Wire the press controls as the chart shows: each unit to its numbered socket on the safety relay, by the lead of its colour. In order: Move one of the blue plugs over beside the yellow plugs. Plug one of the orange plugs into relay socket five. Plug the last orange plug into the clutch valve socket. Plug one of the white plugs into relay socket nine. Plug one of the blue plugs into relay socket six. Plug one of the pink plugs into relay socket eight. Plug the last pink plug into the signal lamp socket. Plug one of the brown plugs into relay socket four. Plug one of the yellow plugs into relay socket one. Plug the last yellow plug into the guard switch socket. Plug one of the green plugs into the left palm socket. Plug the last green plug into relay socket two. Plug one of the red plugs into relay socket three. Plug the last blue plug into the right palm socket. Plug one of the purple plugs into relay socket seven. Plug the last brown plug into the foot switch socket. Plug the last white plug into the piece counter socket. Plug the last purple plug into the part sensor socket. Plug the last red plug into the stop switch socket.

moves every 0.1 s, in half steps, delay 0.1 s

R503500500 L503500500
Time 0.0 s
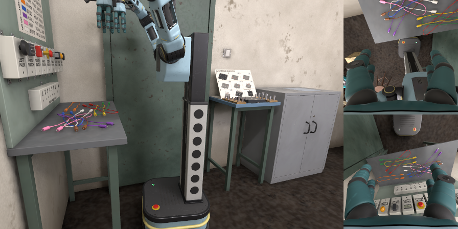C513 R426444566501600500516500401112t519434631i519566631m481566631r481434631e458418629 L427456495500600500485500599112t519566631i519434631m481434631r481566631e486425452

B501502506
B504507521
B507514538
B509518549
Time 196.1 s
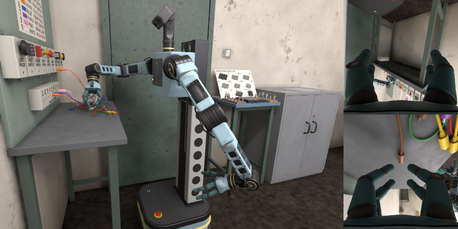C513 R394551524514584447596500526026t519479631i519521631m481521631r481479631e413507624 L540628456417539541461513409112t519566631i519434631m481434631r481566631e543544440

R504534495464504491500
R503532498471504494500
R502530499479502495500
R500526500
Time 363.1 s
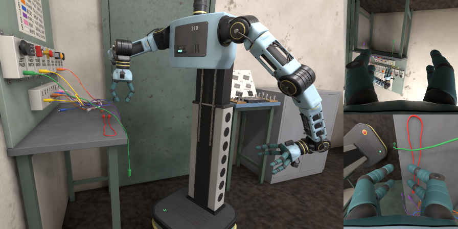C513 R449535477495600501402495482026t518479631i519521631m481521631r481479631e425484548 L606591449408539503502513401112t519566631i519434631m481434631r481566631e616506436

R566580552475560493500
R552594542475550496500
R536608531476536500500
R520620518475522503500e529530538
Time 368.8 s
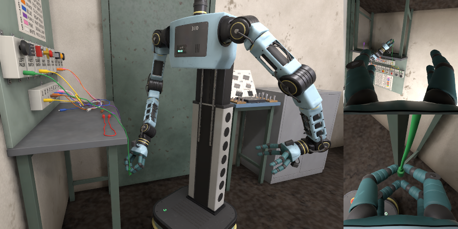C513 R455623475468575442410494543007t518489629i519512630m481505628r481495628e478526559 L606591449408539503502513401112t519566631i519434631m481434631r481566631e616506436

hold
Rt500509496m500488494
R506490505500502497500
R520476511504502492500e489492530
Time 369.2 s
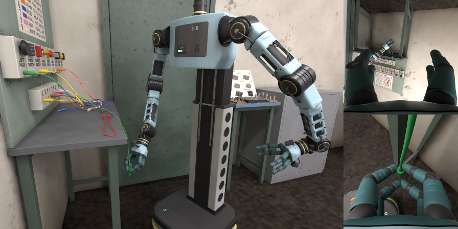C513 R455623475468575442410494543008t518488630i519512630m481505629r481494629e478526559 L606591449408539503502513401112t519566631i519434631m481434631r481566631e616506436

R530460515507500490500t500509497i500485494m500489495r500510495e477484541
R536450516510500486500t500510496i500482492m500486493r500513493e467480543
R529430516515496487500t500513494i500478489m500482490r500517490
R518404515524488488500t500516492i500475486m500479487r500520488
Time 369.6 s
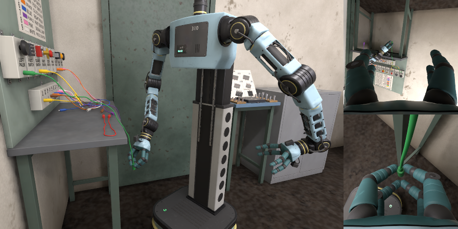C513 R461615477472579446410498543008t518488630i519512630m481505629r481494629e474524565 L606591449408539503502513401112t519566631i519434631m481434631r481566631e616506436

R508380514531482488500t500518491i500473484m500477485r500523485
R502370513534478489500t500519490i500470481m500474482r500525483e402446518
R498366514534478489500t500521489i500467478m500472479r500528480
R495364513535478490500
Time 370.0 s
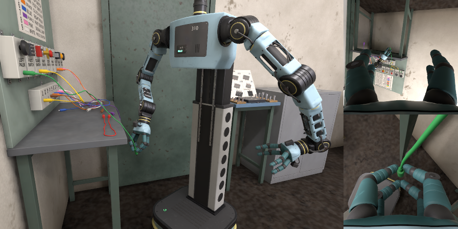C513 R462594480483589458406497534006t518489629i519511630m481505628r481495628e460516571 L606591449408539503502513401112t519566631i519434631m481434631r481566631e616506436

R495362513535478490500t500522488i500466477m500471478r500529479
R495362511535478490500
R491364511535476490500e445472463
R479366512535476490500e442470453
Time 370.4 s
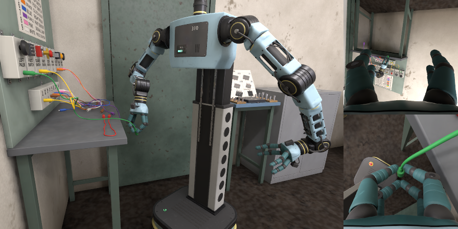C513 R462570482493597475402498520006t518489629i519511630m481504628r481495628e448509570 L606591449408539503502513401112t519566631i519434631m481434631r481566631e616506436

R468380513535470495500e442466446
R458404513537460503500e450470443
R449426511536450509500
R441442510535444512500
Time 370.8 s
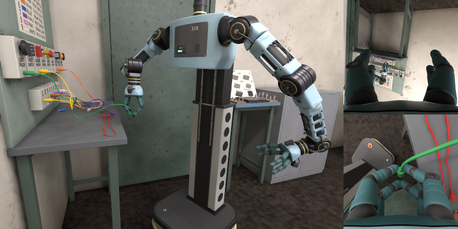C513 R457550485497600495400497499006t518489629i519511630m481504628r481495628e438503562 L606591449408539503502513401112t519566631i519434631m481434631r481566631e616506435

R434448510534442513500t500521489m500471479e457454450
R430450512535442515500e449434455
R426452513535442515500e447418459
R427454515534442513500e453414467
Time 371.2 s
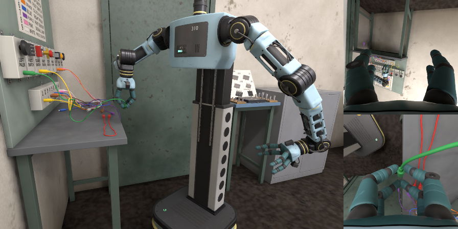C513 R444540488486598515409493458006t518489629i519511630m481504628r481495628e429492552 L606591449408539503502513401112t519566631i519434631m481434631r481566631e616506436

R426456516534442513500e462414473
R427460517532442514500e470420482
R423466520529442516500e478428493
R420474522521442519500e487444516
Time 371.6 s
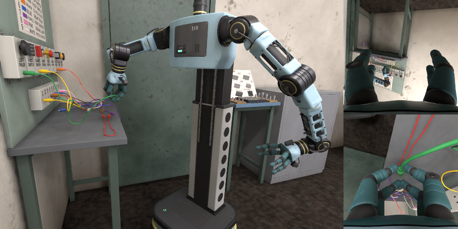C513 R430533491470592526431498428006t518489629i519511630m481504628r481495628e423477549 L606591449408539503502513401112t519566631i519434631m481434631r481566631e616506436

R416482523515440524500
R412490525510438525500
R411496526508438526500
R409498527507436527500
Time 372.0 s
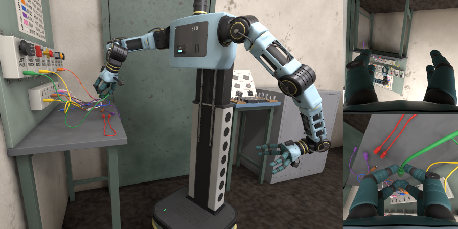C513 R414531494449584517463497407006t518489629i519511630m481504628r481495628e422471558 L606591449408539503502513401112t519566631i519434631m481434631r481566631e616506436

R411498526507436527500
R413500522507436527500
R408504516505438528500
R399508503502440528500
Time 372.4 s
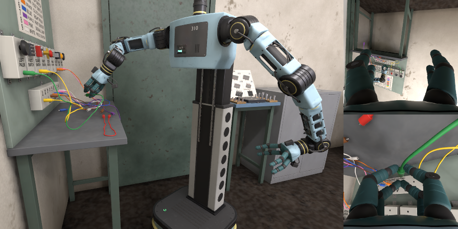C513 R399531497435576501497498400006t518489629i519511630m481504628r481495628e425469568 L606591449408539503502513401112t519566631i519434631m481434631r481566631e616506436

R391512488498446526500
R391518477497452520500t500520490r500528480
R396520471496466515500
R406520468
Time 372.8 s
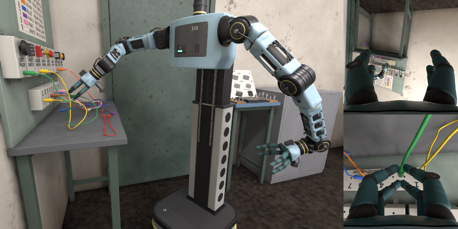C513 R380533495428566479528500404006t518489629i519511630m481504628r481495628e429468576 L606591449408539503502512401112t519566631i519434631m481434631r481566631e616506436

R429514472498492504500
R461506483
hold
hold
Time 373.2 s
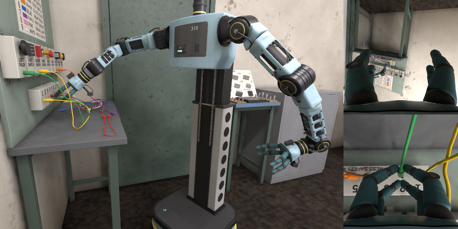C513 R368536490428565475533501406006t518489629i519511630m481504628r481495628e427469572 L606591449408539503502513401112t519566631i519434631m481434631r481566631e616506436

Rt500515493i500473483m500478486r500522486
R500500500498500501500t500509497i500481490m500486493r500514493
Rt500507498i500484492m500489495r500511495
Rm500489494
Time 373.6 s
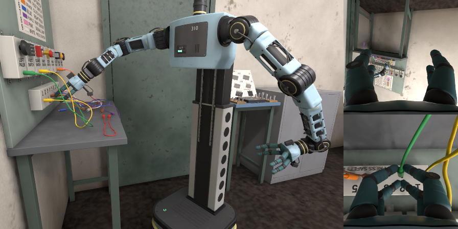C513 R368536490428564474533500406007t518488630i519511630m481505629r481494629e427469572 L606591449408539503502512401112t519566631i519434631m481434631r481566631e616506436

hold
hold
Ri500486493m500490495r500510495
R502498503t500508497
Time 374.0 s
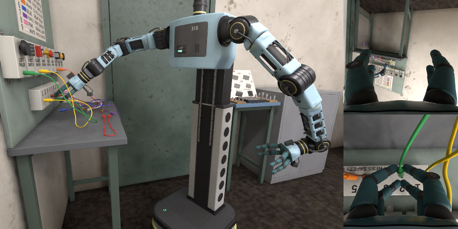C513 R368536490428564474533500406007t518488630i519511630m481505629r481494629e427469572 L606591449408539503502513401112t519566631i519434631m481434631r481566631e616506436

hold
Rm500491495r500509495
Ri499487494
hold
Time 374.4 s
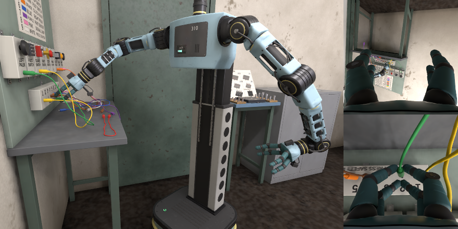C513 R368536490427564474533500406008t518488630i519511630m481505629r481494629e427469572 L606591449408539503502513401112t519566631i519434631m481434631r481566631e616506436

hold
hold
hold
R490500493500504503500
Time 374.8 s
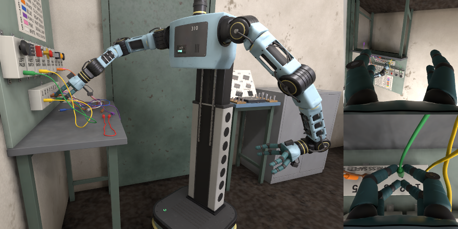C513 R368536490428564474533500406008t518488630i519511630m481505629r481494629e427469572 L606591449408539503502513401112t519566631i519434631m481434631r481566631e616506436

R478502486496508505500i499486493m500490495r500510495
R472502485
R476500487t500509496i499484492m500488494r500512494
R485498493t500508497i499486493m500490495r500510495
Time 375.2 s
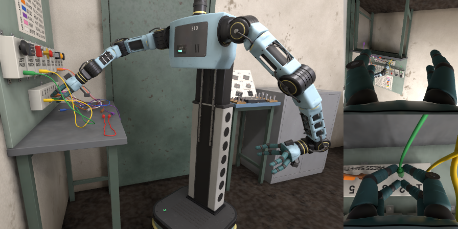C513 R364536488425562476530499405008t518488630i519511630m481505629r481494629e426471569 L606591449408539503502513401112t519566631i519434631m481434631r481566631e616506436

R494498499i499486494
Ri499486493
Ri499486493
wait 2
R496498501502500496500
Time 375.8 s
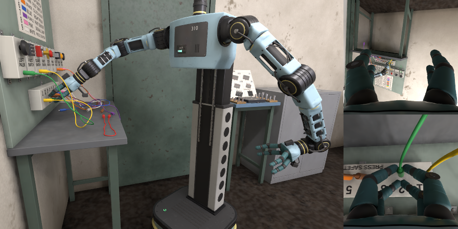C513 R363536487425562476530499405008t518488630i519511630m481505629r481494629e425471568 L606591449408539503502513401112t519566631i519434631m481434631r481566631e616506436

R493496500503500493500
R489494498503500493500
R489496495502500499500
R493498497496500512500
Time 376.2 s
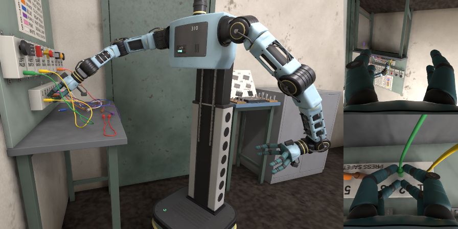C513 R362536487427565477530499405007t518488630i519511630m481505629r481494629e425471567 L606591449408539503502513401112t519566631i519434631m481434631r481566631e616506436

R500498500492500523500
R504498502490500527500t500505498i500494498m500489495
R504498502491500521500t500498503i500506505m500505503r500496503
R503498500495500513500t500499501i500504503m500499500r500501500
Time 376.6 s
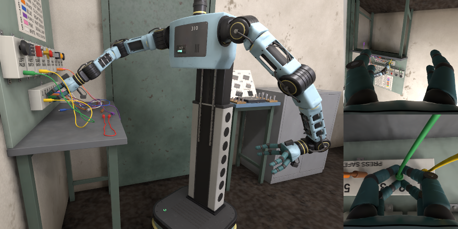C513 R361535487420554475530499405000t518492629i519504627m481505629r481494629e425472567 L606591449408539503502513401112t519566631i519434631m481434631r481566631e616506436

R500498500t500503499i500496499m500493497r500507497
R494498499t500501500i500501501m500500499r500501500
R489498498t500503499i500496498m500495498r500505498
R487498495i500497499m500496498
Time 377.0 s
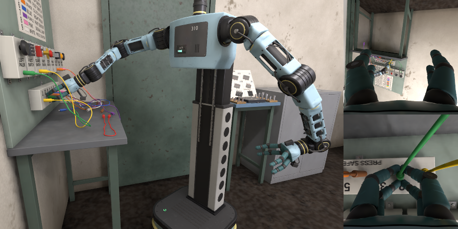C513 R360535487418551474530499405000t518492630i519507629m481507630r481493630e425473567 L606591449408539503502513401112t519566631i519434631m481434631r481566631e616506436

R485498496i500497499m500497499r500504499
R480500497497500507500t500501500i500499500r500503499
R480500497495500513500m500498500r500502500
R480500497494500516500t501500500
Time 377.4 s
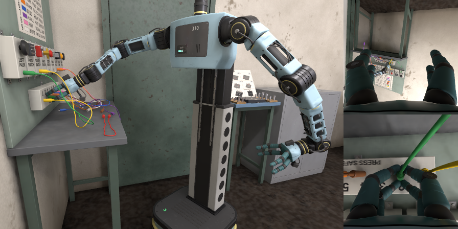C513 R360535486416547473530499405000t518493630i519507629m481506629r481493629e425474566 L607591449408539503502512401112t519566631i519434631m481434631r481566631e616506435

R480498497494500516500i500500501m500500501r500501500
R480498497494500516500t500499500i500501500r500500501
R483496497494500516500r500499501
R483496497495502511500i500501500m500501501e496502488
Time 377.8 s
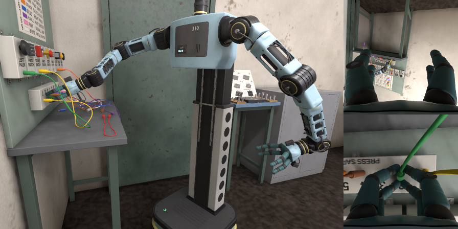C513 R360535486412539471531498405000t519492630i519507630m481506629r481493629e426476566 L607591449408539503502512401112t519566631i519434631m481434631r481566631e616506435

hold
Rm500500501r500500501
Ri500499500m500499501r500501500
R483498497500500500500t500501500
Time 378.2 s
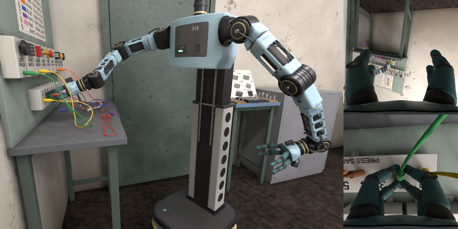C513 R360535486411535471530498405000t518492630i519508630m481506629r481493629e425476565 L606591449408539503502512401112t519566631i519434631m481434631r481566631e616506436

hold
hold
Rt500499500i500500499m500501501r500501500
Rt500497500i500503500m500504501r500497501
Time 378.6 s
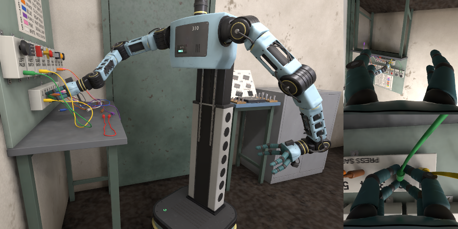C513 R360535486411535471531498405000t518492630i519508630m481505629r481492629e425476565 L607591449408539503502512401112t519566631i519434631m481434631r481566631e616506436

Rt500491501i500509501m500511502r500491502
Rt500488501i500512501m500515502r500487502
Ri500512501m500517503r500485502
Ri500510500m500519503r500483503
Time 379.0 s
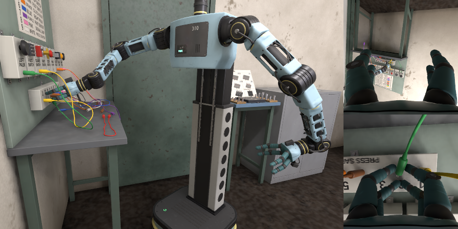C513 R359535486411535471530498405017t518482631i519516631m481507628r481491628e425476565 L606591449408539503502512401112t519566631i519434631m481434631r481566631e616506436

R485498496i500507500m500520504r500483503
Ri500505500m500520504r500484503
Rm500519504r500485503
Rm500519504r500487503
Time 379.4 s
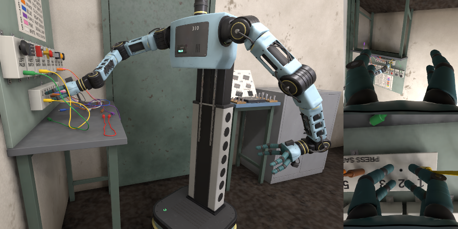C513 R359534486411535471530498405028t518479631i519523631m481516628r481479629e425476565 L607591449408539503502512401112t519566631i519434631m481434631r481566631e616506436

Rm500519505r500489503
Ri500500501m500518505
R485502496m500518505r500491503
R498496501505500489500i500498501r500493503
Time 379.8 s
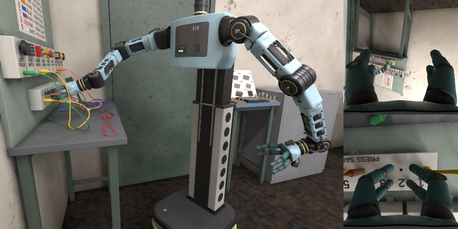C513 R360534486411534471531498405029t518479631i519524631m481520630r481475631e425476565 L607591449408539503502512401112t519566631i519434631m481434631r481566631e616506436

R515488507509498479500i500497500r500495502
R529482509513496474500r500501501
R542476514514496471500r500507499
R554466521512496469500m500491499r500509498
